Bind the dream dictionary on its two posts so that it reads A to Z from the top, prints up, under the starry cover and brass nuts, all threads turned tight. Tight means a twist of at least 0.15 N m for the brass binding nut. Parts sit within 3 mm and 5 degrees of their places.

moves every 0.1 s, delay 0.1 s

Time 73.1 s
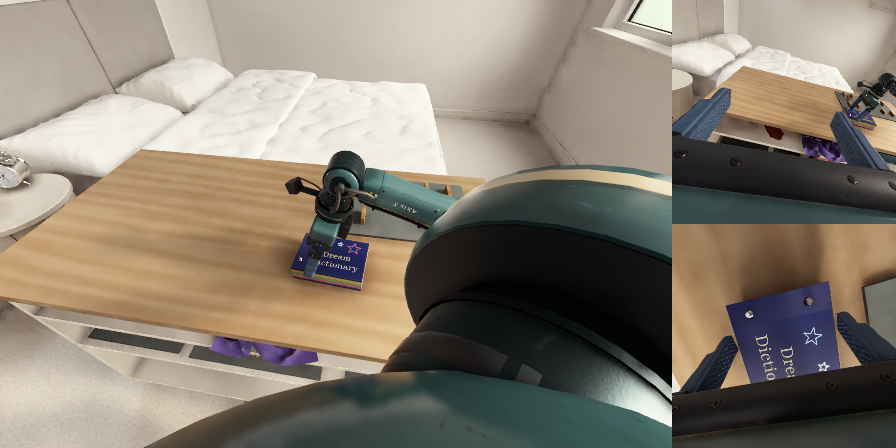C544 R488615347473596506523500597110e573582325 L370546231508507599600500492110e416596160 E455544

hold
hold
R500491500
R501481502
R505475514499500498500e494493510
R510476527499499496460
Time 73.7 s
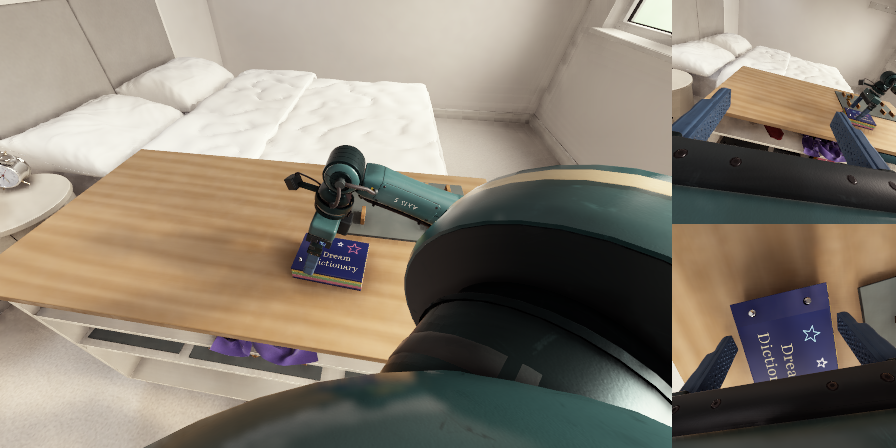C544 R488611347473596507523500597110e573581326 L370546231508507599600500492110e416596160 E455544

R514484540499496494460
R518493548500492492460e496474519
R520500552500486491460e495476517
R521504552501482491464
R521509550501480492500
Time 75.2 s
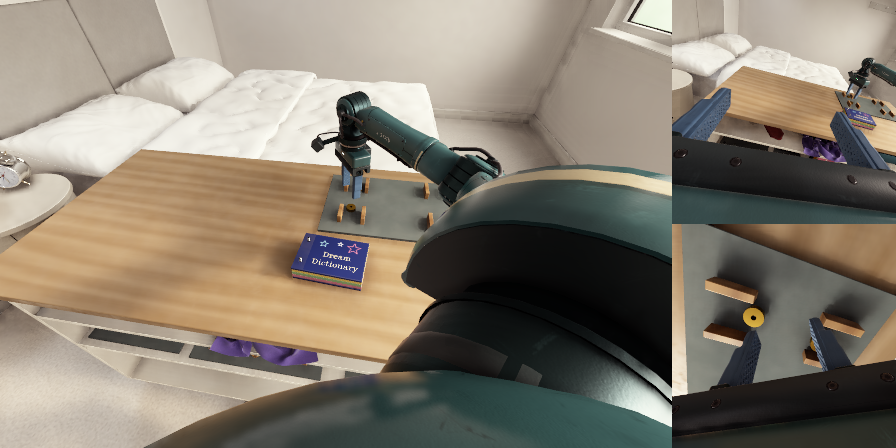C544 R508613400501600500461501592055e556566342 L370547231508507599600500492110e416596160 E455544

R500500497500492501500
R500499493500482501500
R500499491500471500500
R500499491500463500500
R500499491500460501500
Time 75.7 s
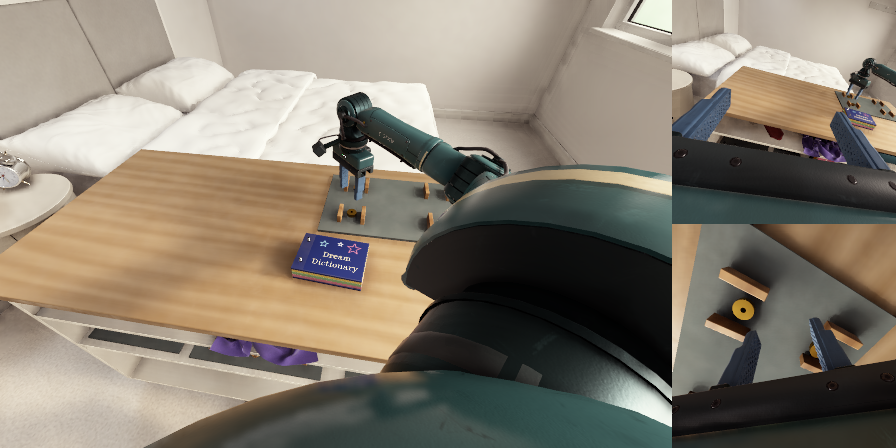C544 R508612398501600500440500580055e559566342 L370547231508507599600500492110e416596160 E455544

R500499491500459501500
R500500492500459500500e507499498
R500500492500461500500
R500499492500468500500
R500499493500477501500
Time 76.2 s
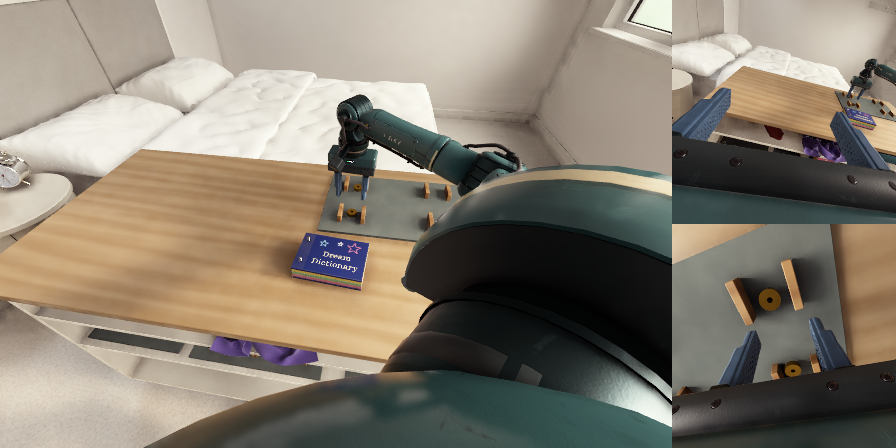C544 R508612393500600501401500516055e564564341 L370546231508507599600500492110e416596160 E455544

R500500496499487500500
hold
R500500500500500500500
hold
hold
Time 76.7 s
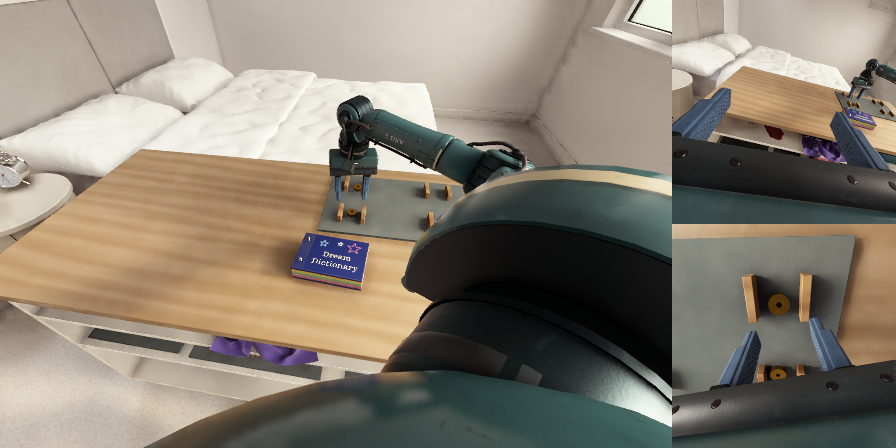C544 R508612391500600500400500494055e565563341 L370546231508507599600500492110e416596160 E455544

R500500500500504500483
R500500499500508500500
R500501498500512500500
R500501498500516500500
R500501498500518500500
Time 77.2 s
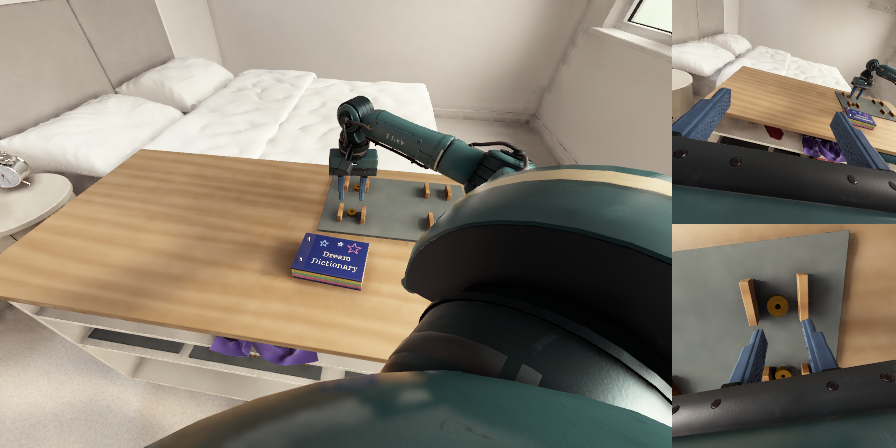C544 R508612391500600500400500502040e566563340 L370546231508507599600500492110e416596160 E455544

R500500498500519500500
R500500498500519500500
R500500498500519500500
R500501497500519500500
R501501497500519500500
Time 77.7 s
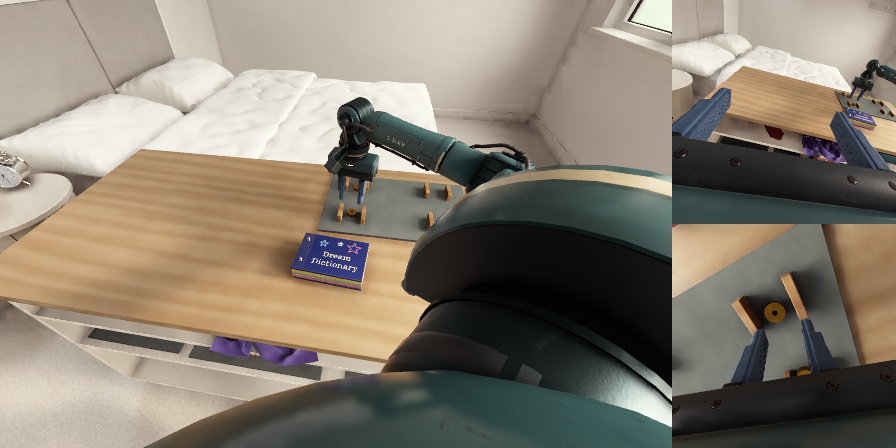C544 R508612389499600500408499539038e566563340 L370546231508507599600500492110e416596160 E455544

R500501498500519500500e499505498
R500500498500519500500
R500501497499519500500
R500501497500519500500
R500501497500519499500
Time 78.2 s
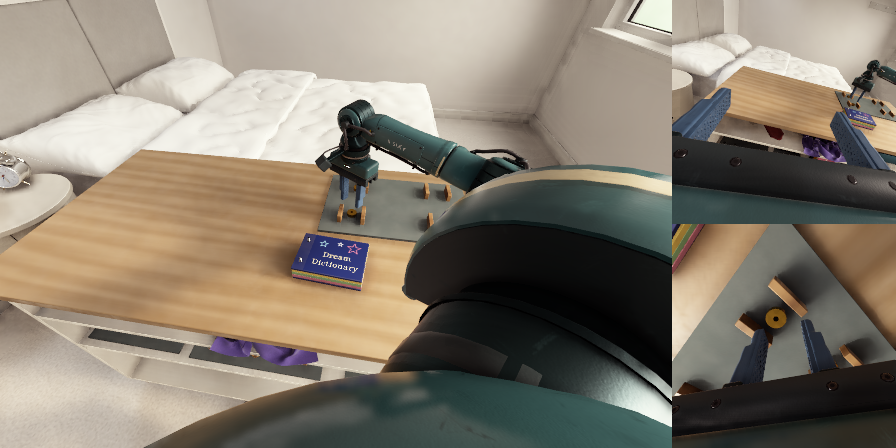C544 R509613388499600500428499570038e567565339 L370547231508507599600500492110e416596160 E455544

R500501498500519499500
R500501498500518500500
R500501497500518500500
R500500498500519500500
R500501498500519500500
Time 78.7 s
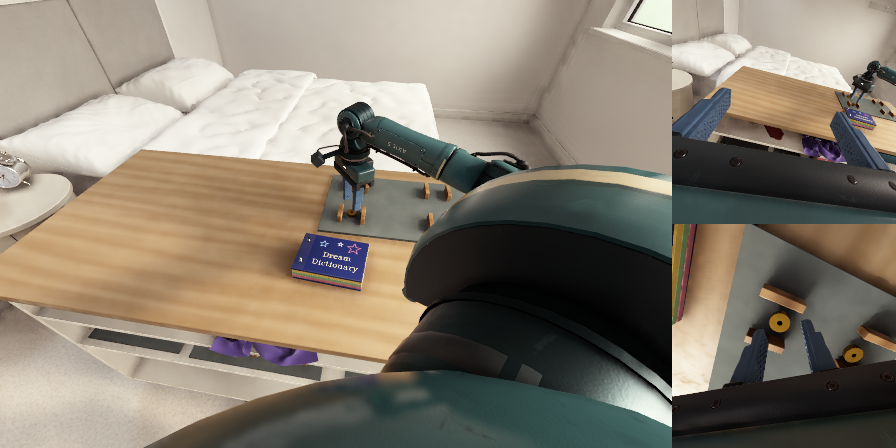C544 R509614387500600501457499590038e567566338 L370547231508507599600500492110e416596160 E455544

R500502498500518500500
R500503498500516500500
R500510499500509500500
R500517499500503500500
R501517499
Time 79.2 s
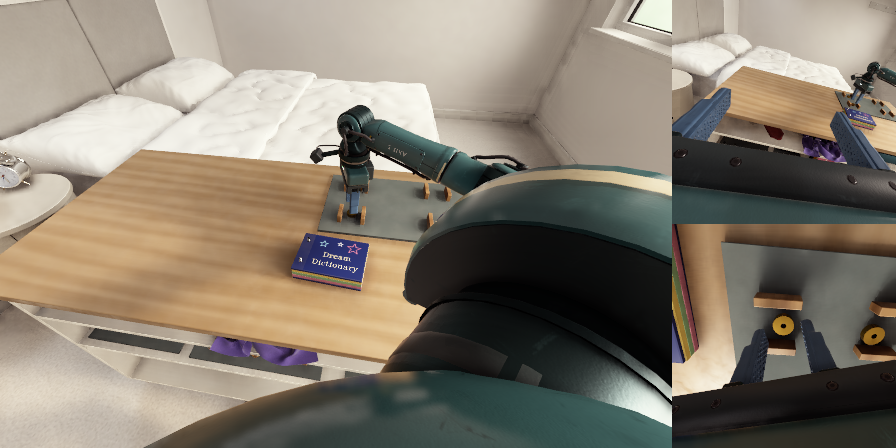C544 R509616386500600501485499599038e568568338 L370547231508507599600500492110e416596160 E455544

R500512500
R500507500
hold
hold
R500500500500500500462
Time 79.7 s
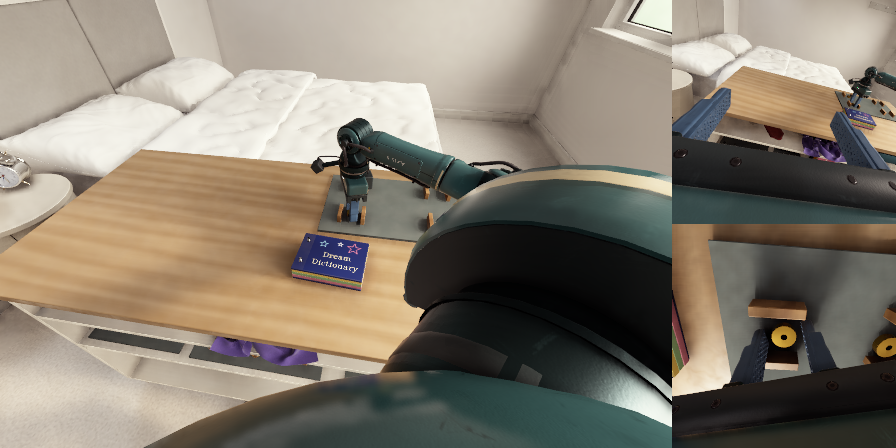C544 R509621385500600500485500599038e567569337 L370547231508507599600500492110e416596160 E455544

hold
hold
hold
hold
hold
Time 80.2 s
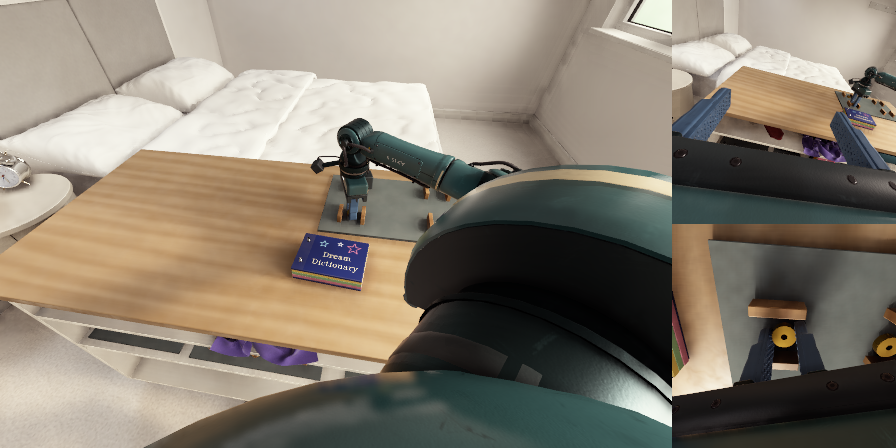C544 R509621385500600500485500599024e567569337 L370547231508507599600500492110e416596160 E455544

R500494500
R500487500e500499501
R499481499e500498501
R498479498500498500500
R497475498500490500500
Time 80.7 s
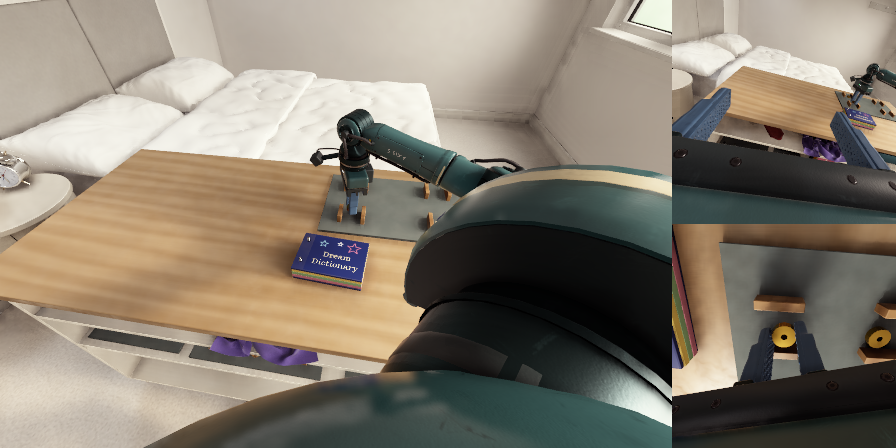C544 R508615385500600501485499599024e568568337 L370546231508507599600500492110e416596160 E455544

R495474495499480500500
R487483487499467500500
R479494479500457500500
R475500475500453500500
R474500475499453501500
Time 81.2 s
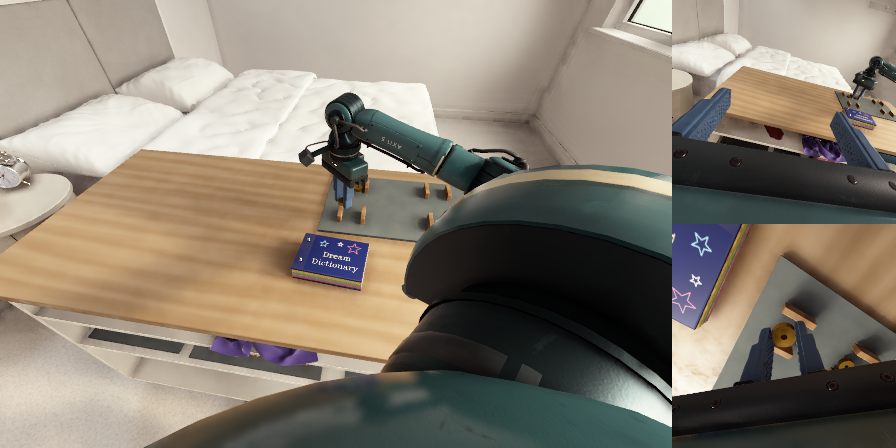C544 R502607378500600501435499576024e566565339 L370547231508507599600500492110e416596160 E455544

R474501475499453501500
R475501476500453500500
R477501477500453500500
R478501479499452501500
R482501482499452501500e488505502
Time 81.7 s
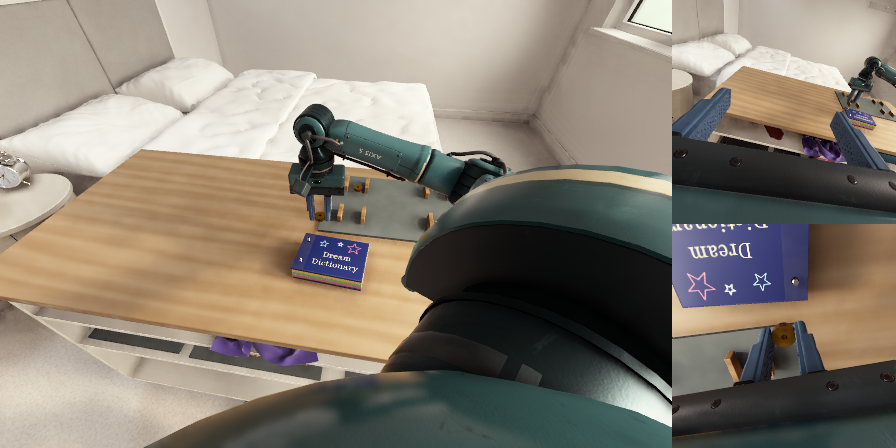C544 R488607365500600500400500497024e560567341 L370547231508507599600500492110e416596160 E455544

R485501485500454501500
R488501488500463500500
R490500491500474500500
R495500495500486500500e497496502
R499500499500495500500e501494502
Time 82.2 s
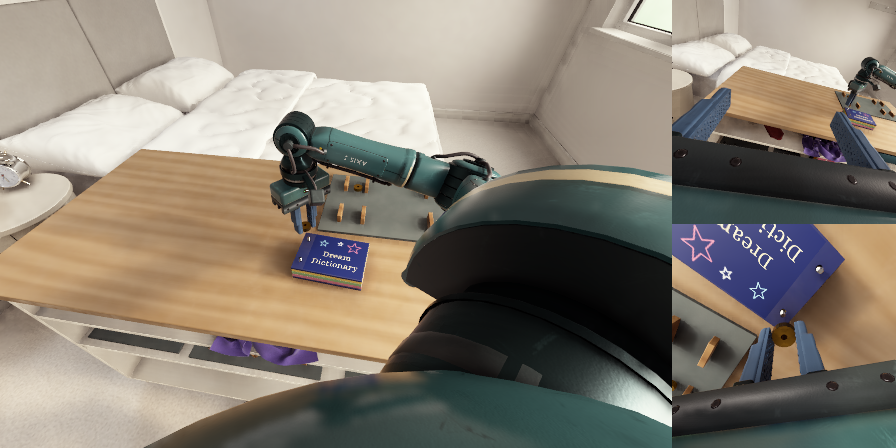C544 R481607358500600500424500435024e555568342 L370546231508507599600500492110e416596160 E455544

Re501497501
hold
hold
R500500499500497500500
R501501499500493500500
R501502499500489500500
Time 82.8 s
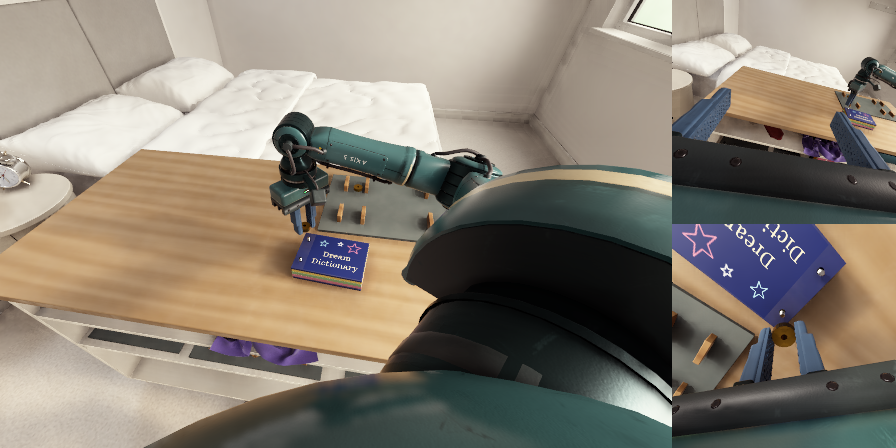C544 R481607358500600500427500432024e555567343 L370546231508507599600500492110e416596160 E455544

R502502498500486500500
R502502497500484501500
R503502497500484501500
R503503498500484500500
R502503498500485500500
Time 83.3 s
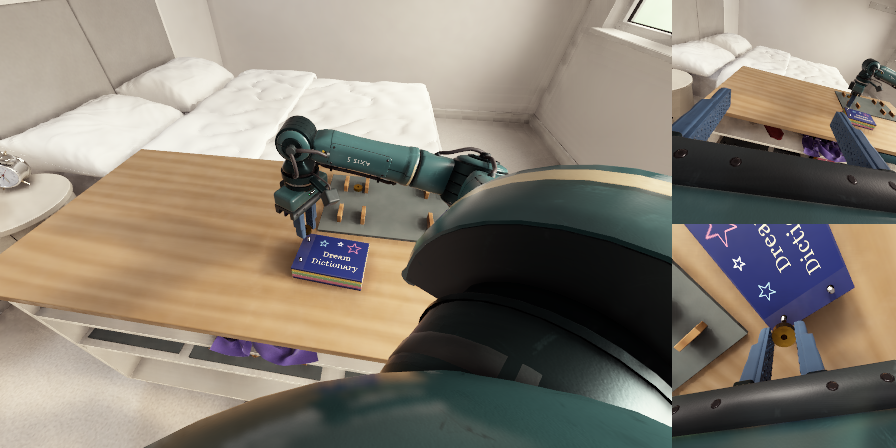C544 R482608357499600500447500415024e557566343 L370546231508507599600500492110e416596160 E455544

R501504498500489500500
R501505499500494500500
R501506500500497500500
R501506500
R500506500
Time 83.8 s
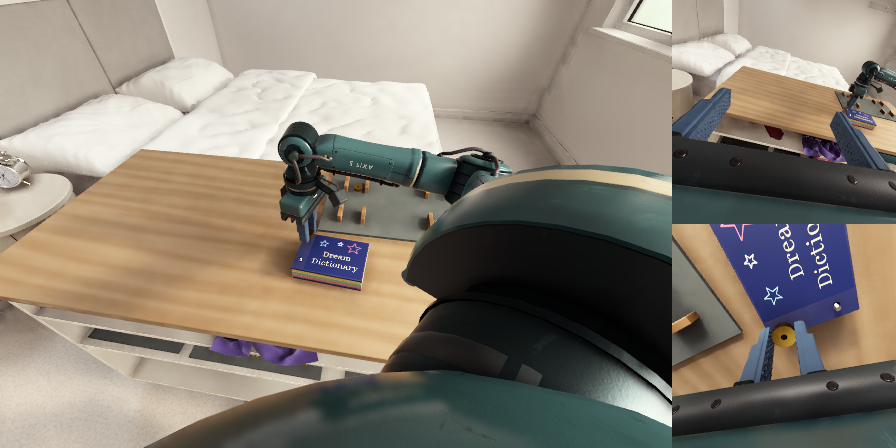C544 R483611356499600500463500407024e558566342 L370546231508507599600500492110e416596160 E455544

R500506500
hold
R500502500
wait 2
R500502500500523500500
R500502500500546499500
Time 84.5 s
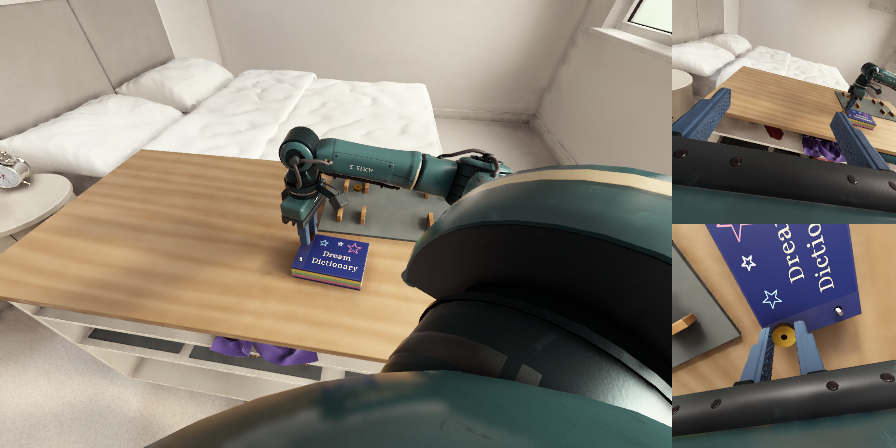C544 R483613357499600501463500407024e558566342 L370546231508507599600500492110e416596160 E455544

R500502500500555499500
R500502500500556499500e498510496
R500502500500557499500
R500502499500557499500
R499502499500557499500
